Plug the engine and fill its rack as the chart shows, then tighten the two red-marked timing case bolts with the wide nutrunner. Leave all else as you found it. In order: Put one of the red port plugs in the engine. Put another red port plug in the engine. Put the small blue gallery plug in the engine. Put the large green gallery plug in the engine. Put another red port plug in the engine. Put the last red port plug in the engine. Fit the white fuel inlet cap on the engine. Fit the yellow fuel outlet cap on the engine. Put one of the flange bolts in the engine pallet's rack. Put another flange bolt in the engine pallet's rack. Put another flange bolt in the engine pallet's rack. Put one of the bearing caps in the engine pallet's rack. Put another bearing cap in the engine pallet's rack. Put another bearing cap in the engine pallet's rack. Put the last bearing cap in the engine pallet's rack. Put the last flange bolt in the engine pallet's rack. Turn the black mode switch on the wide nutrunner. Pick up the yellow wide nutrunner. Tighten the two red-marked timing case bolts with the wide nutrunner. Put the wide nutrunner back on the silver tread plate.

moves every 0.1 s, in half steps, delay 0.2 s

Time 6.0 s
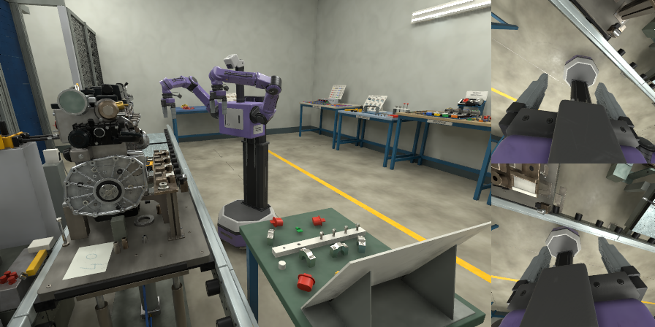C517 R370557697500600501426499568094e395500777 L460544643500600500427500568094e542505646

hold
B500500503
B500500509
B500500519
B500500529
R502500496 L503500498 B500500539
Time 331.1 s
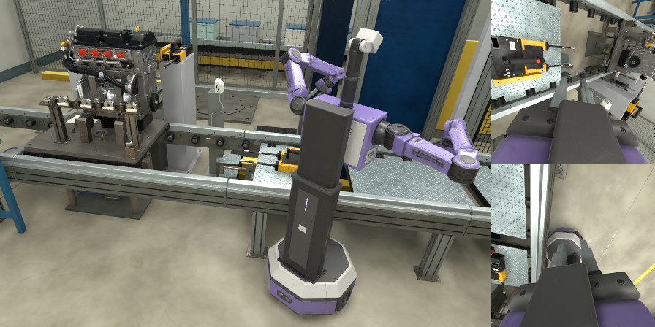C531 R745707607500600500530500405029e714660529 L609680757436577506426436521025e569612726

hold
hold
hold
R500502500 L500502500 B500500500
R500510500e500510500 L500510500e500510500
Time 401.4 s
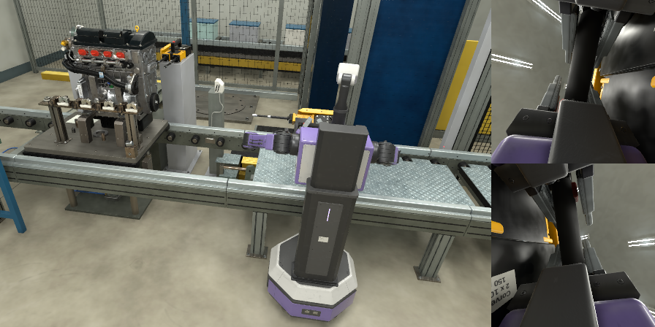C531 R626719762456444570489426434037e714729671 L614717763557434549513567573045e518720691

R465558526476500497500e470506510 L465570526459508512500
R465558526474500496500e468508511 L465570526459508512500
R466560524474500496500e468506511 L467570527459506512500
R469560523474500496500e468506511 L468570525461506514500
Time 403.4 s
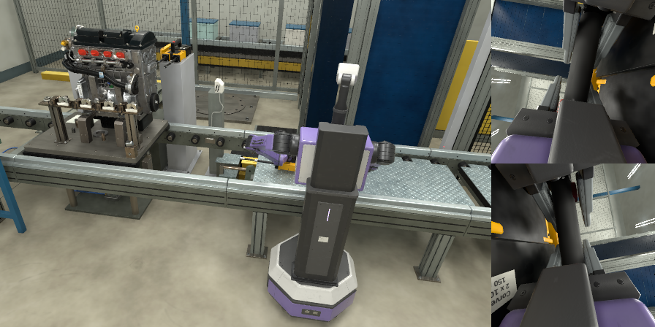C531 R616777779461494592500400494037e688740674 L606775782567492574502600509045e525726692

R500496496 L496502495
R500492496 L496498495
hold
hold
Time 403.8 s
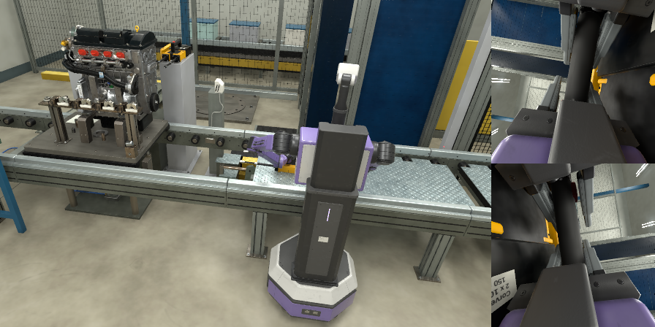C531 R616780779461498592499400497037e687740674 L606779782566492574502600509045e527728692

hold
hold
R500482496515500491500
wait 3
R499492494498498503513 L493488496499500502506
R499492494495498504500 L494490494496500502500
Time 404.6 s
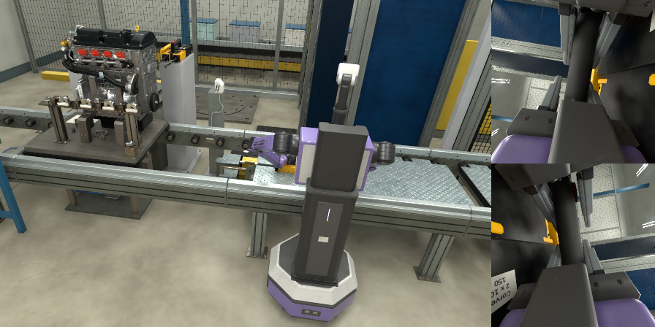C531 R616781779462498592499400497037e687740674 L606779782566492574502600510045e527728692

R500494493492496505500 L493498493491500504500
L493506493486500503500
R498506487494496499500 L494508491483498504500
R498506487494496499500 L492510490481498505500
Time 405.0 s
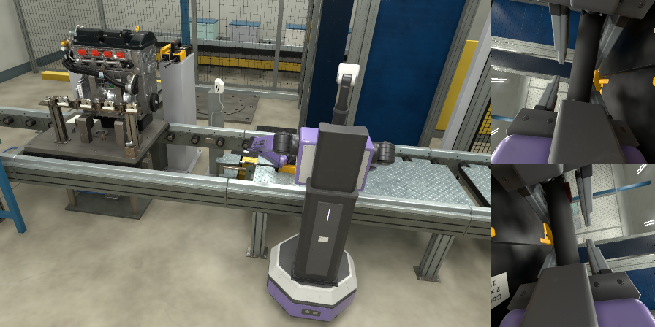C531 R616779780461499592501400499051e688740674 L606778782566492575502600509052e527728692

R497506489493496500500 L493512489481498505500
R498504492490496501500 L492512490481498505500
R502504489487498502500 L490510489482498503500
R507504485485500502500 L488508488482500503500
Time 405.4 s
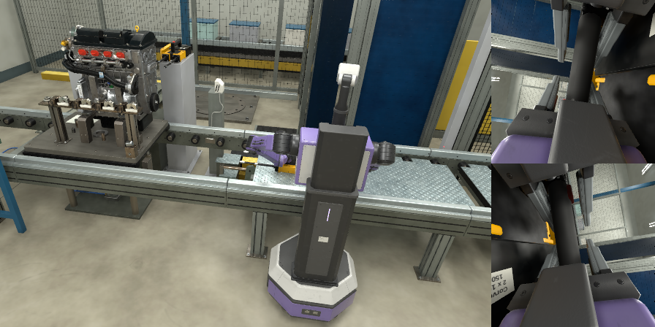C531 R616780778459502591501400503050e690739674 L605779781565501576500600499051e524725692

R511502474483500504500 L482504480482500503500
R515500465485500502500 L474500470483500504500
R520496453487500502500 L466496460486500503500
R524492446492500502500 L460492454
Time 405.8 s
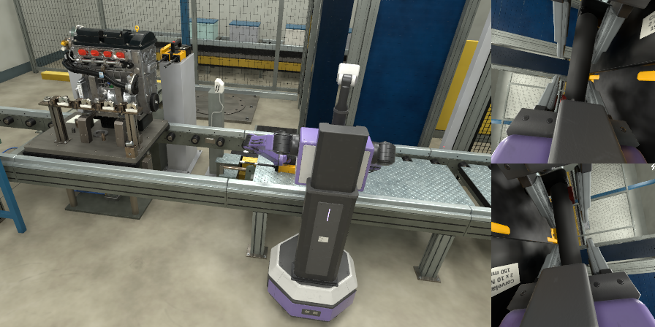C531 R617781776459508591502400510050e693739673 L603781779565508576498600491051e521724691

R526488439 L456488449
R527482437 L455482447
R526470439 L458470450
R525458445 L462458455
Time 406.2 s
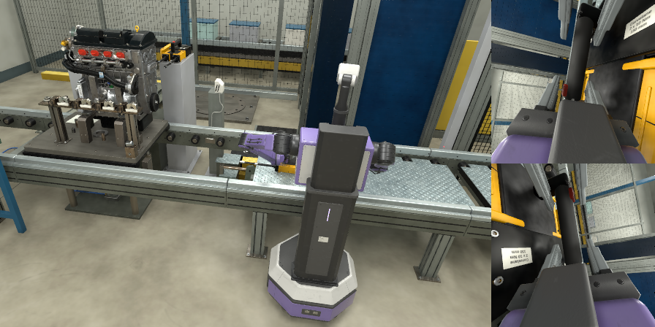C531 R621780767459513590503401516050e705739669 L597780772565514575497599485051e511719686

R521442454 L468442464
R518432464 L474432470
R513426471 L480426476
R510426476500498500500 L482428480498502499500
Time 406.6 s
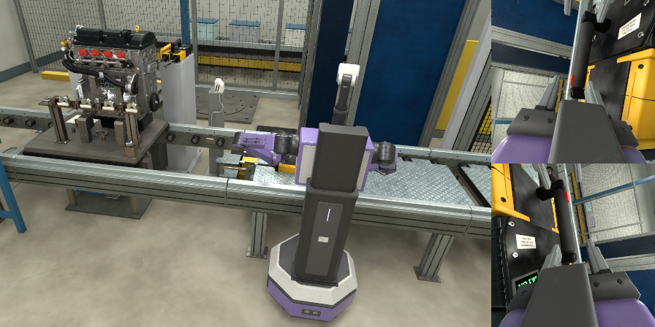C531 R625773758459513590503401516050e715736665 L591773765565514575497599485051e503714680

R507440481 L486440484
R506454487 L491454488
R503474492 L495472492500500500500
R502486497
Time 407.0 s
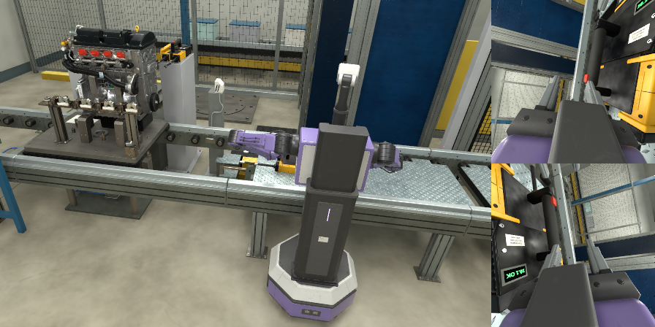C531 R627763755458513590503401516050e720732665 L588763761565514575497599484051e498709675

hold
hold
hold
hold
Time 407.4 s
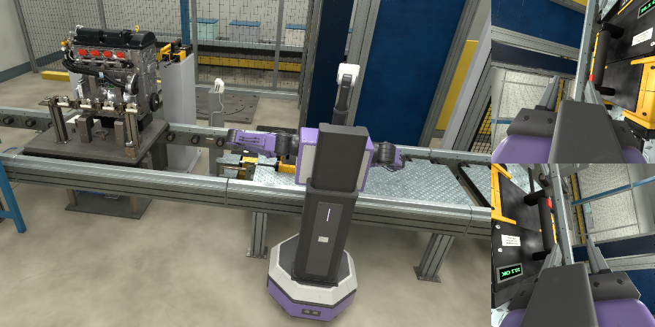C531 R627760754458513590503401516050e721731665 L587760761565514575497599484051e497708674

hold
hold
hold
hold
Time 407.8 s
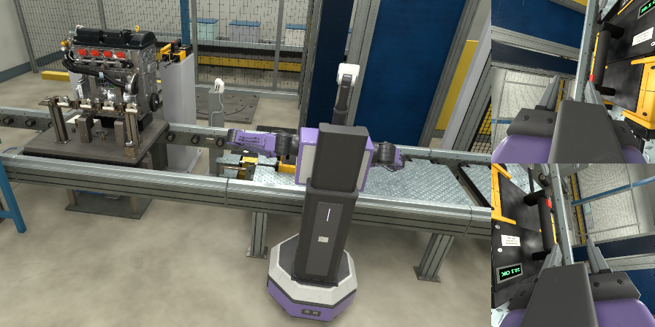C531 R627760754458513590503401516050e721731665 L587760761565514575497599484051e497708674

hold
hold
hold
hold
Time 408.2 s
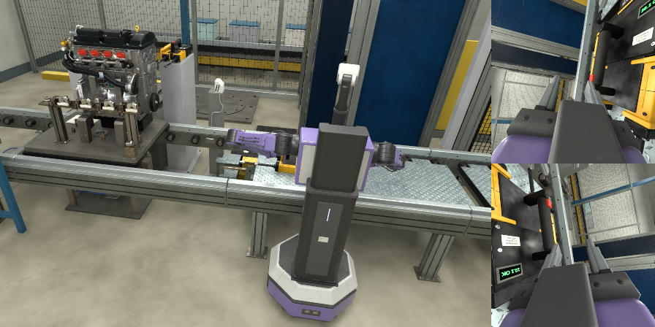C531 R627760754458513590503401516050e721731665 L587760761565514575497599484051e497708674

done
